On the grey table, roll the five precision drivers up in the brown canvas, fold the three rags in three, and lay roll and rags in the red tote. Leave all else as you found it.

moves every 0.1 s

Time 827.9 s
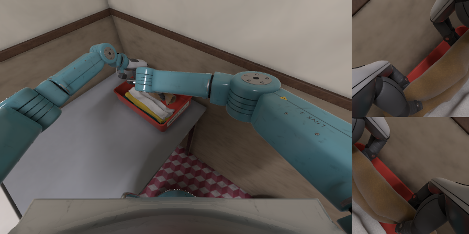C558 R493619355501599510553491584014t516518625i524548625m504547626e545561300 L465619377510599504430509429003t516472624i522454624m504455625e417568293 E500557

R506513507 L506513507
R505513507 L505512507
R505514506 L504513506
R504514504 L504514505
R503515503e498513495 L503515504
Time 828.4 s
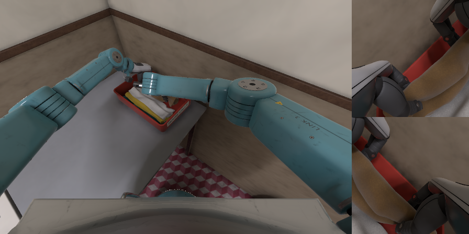C558 R495626358502599510553491584014t516518625i524548625m504547626e545564298 L467626380510599504430509429003t516472624i522454624m504455625e425569296 E500557

R501515502 L502515503
R500515501 L501515501
R500513500 L500514500
R500511500 L500511500
R500507500 L500507500
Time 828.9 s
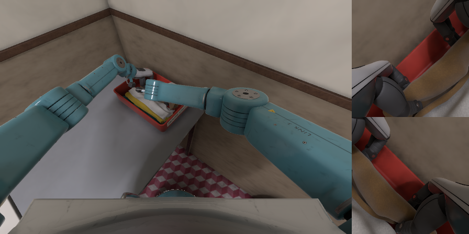C558 R496634359501599510553491584014t516518625i524548625m504547626e542569296 L468634381510599504430509429003t516472624i522454624m504455625e431571296 E500557

R500503500 L500503500
hold
hold
R500501500500500500500 L501500500500500499500t501484496
Rt501523496i496493497m500498498 Lt500486498i498505498m500500499
